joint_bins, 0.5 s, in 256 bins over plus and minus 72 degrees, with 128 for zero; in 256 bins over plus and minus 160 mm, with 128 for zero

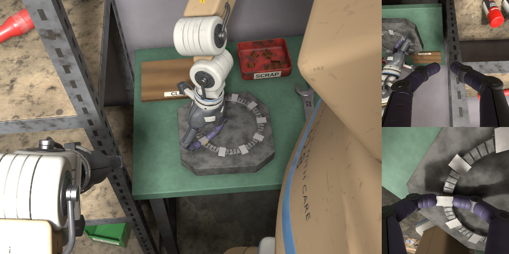R joints 85 43 -115 125 -61 -23 -65, 289 -242 42, 8 11 -99, -61 -78 -13, 18, tips 0 -18 130, 0 16 130. L joints 98 13 -80 93 -68 4 8, 420 -33 290, 15 -54 -83, 97 26 0, 14, tips 0 15 146, 0 -15 147. Torso joints 592. Base. Camera 168 264 896, 15 -53 -83, -98 -19 -6

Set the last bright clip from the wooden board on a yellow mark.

131 113 125 118 119 140 137 6 128 128 128 128 128 128 128 128 128 128 128 128 128 29 128 128 128 128 128 128 128 128 128 128
